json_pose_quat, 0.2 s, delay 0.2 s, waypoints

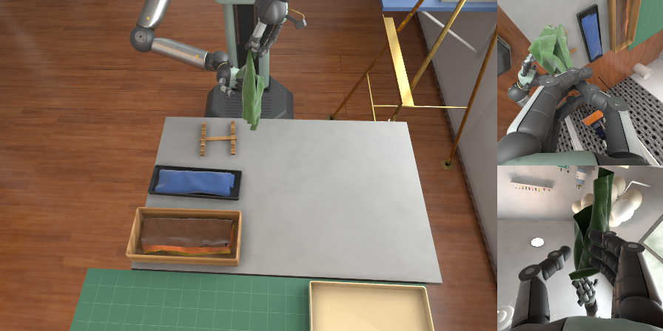R 624 18 949, 90 37 21, -31 91 -28, 27, tips 0 -23 145, 23 21 147, 0 22 146, -23 21 147. L 682 87 1184, 29 -40 -87, 80 -39 45, 0, tips 0 3 143, 23 8 143, 0 -9 150, -23 7 143. Base. Camera 1513 134 1870, -54 -6 -84, -5 100 -4
{"right": {"position": [0.624, 0.018, 0.949], "rotation": [0.776, -0.211, 0.593, 0.041], "gripper": 0.027, "thumb": [0.000, -0.023, 0.145], "index": [0.023, 0.021, 0.147], "middle": [0.000, 0.022, 0.146], "ring": [-0.023, 0.021, 0.147]}, "left": {"position": [0.682, 0.087, 1.184], "rotation": [0.254, 0.833, 0.490, 0.028], "gripper": 0.000, "thumb": [0.000, 0.003, 0.143], "index": [0.023, 0.008, 0.143], "middle": [0.000, -0.009, 0.150], "ring": [-0.023, 0.007, 0.143]}, "base": [0.000, 0.000, 0.000]}

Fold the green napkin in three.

{"right": {"position": [0.638, 0.025, 0.949], "rotation": [0.791, -0.236, 0.562, -0.043], "gripper": 0.023, "thumb": [0.000, -0.021, 0.144], "index": [0.023, 0.019, 0.146], "middle": [0.000, 0.020, 0.146], "ring": [-0.023, 0.018, 0.147]}, "left": {"position": [0.682, 0.088, 1.183], "rotation": [0.255, 0.832, 0.492, 0.020], "thumb": [0.000, -0.008, 0.137], "middle": [0.000, 0.008, 0.142]}, "base": [0.000, 0.001, 0.000]}
